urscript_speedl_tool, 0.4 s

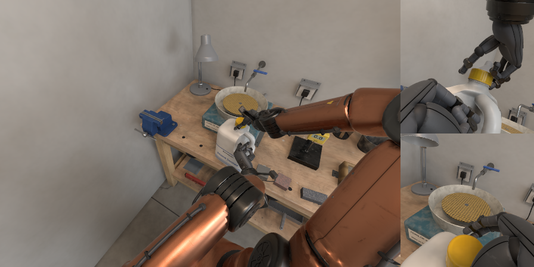R 164 482 501, -52 80 30, 50 1 86, 63, tips 13 1 105, 20 77 105, 5 77 106, -8 34 55. L 198 548 438, 44 8 89, 80 42 -43, 0, tips 18 -37 68, 15 -40 105, 5 -36 63, -8 -34 55. Camera 745, 0 74 67, 100 0 0

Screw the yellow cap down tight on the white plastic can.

speedl(in_tool([-0.001, 0.005, 0.002, 0.44, 0.31, -0.51]), a=5) # right
rq_move(54) # right
set_thumb([0.000, 0.000, 0.000]) # right
set_index([0.000, 0.000, 0.000]) # right
set_middle([0.000, 0.000, 0.000]) # right
set_ring([0.000, 0.000, 0.000]) # right
speedl(in_tool([0.000, 0.000, 0.000, 0.00, 0.00, 0.00]), a=5) # left
rq_move(255) # left
set_thumb([0.000, 0.000, 0.000]) # left
set_index([0.000, 0.000, 0.000]) # left
set_middle([0.000, 0.000, 0.000]) # left
set_ring([0.000, 0.000, 0.000]) # left
